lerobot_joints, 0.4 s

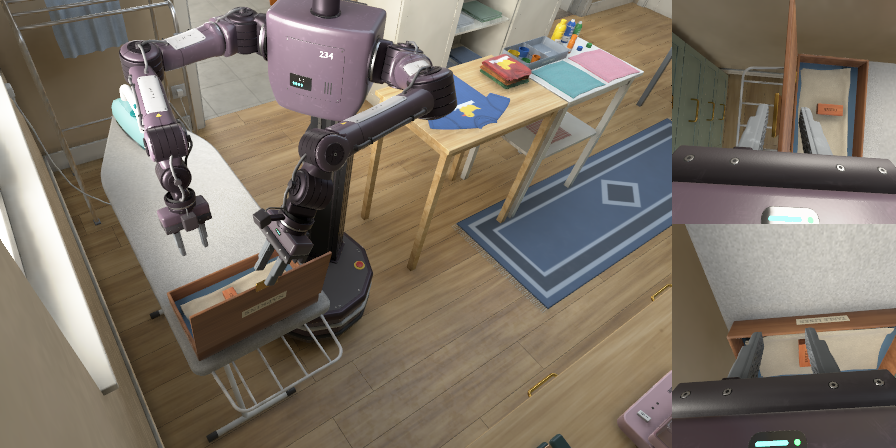R joints 90 33 -96 78 -72 2 84, 595 -147 1001, 13 16 -98, -77 63 0, 46. L joints 112 22 -116 66 -52 21 -76, 708 97 1146, 38 -30 -88, -63 -77 -1, 34. Torso joints 810. Base. Camera 1251 348 1939, -67 -14 -73, -29 95 8
{"right_j1.pos": 90.5, "right_j2.pos": 33.3, "right_j3.pos": -96.2, "right_j4.pos": 77.9, "right_j5.pos": -72.4, "right_j6.pos": 2.5, "right_j7.pos": 84.4, "right_grip.pos": 42, "left_j1.pos": 112.4, "left_j2.pos": 22.4, "left_j3.pos": -115.7, "left_j4.pos": 65.9, "left_j5.pos": -52.1, "left_j6.pos": 20.9, "left_j7.pos": -76.5, "left_grip.pos": 31, "t1.pos": 809.9, "forward.pos": 0.0, "left.pos": 0.0, "turn_left.pos": 0.0}

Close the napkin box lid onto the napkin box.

{"right_j1.pos": 91.7, "right_j2.pos": 52.9, "right_j3.pos": -96.6, "right_j4.pos": 90.3, "right_j5.pos": -73.2, "right_j6.pos": 3.3, "right_j7.pos": 77.1, "right_grip.pos": 42, "left_j1.pos": 114.6, "left_j2.pos": 20.6, "left_j3.pos": -114.7, "left_j4.pos": 79.4, "left_j5.pos": -53.0, "left_j6.pos": 9.0, "left_j7.pos": -66.9, "left_grip.pos": 31, "t1.pos": 812.2, "forward.pos": 0.0, "left.pos": 0.1, "turn_left.pos": 0.0}
